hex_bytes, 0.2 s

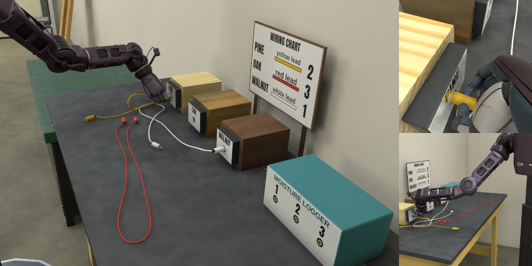R -104 550 1297, 43 83 37, 39 20 -90, 2, tips 14 27 89, 15 47 92, 6 37 53, -8 36 47, -18 35 42. Base. Camera 586, 1 46 89, 100 -2 0

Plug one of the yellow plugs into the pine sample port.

7C88117E3800800800FFF800800800800800800800800800800800800800800800800800800
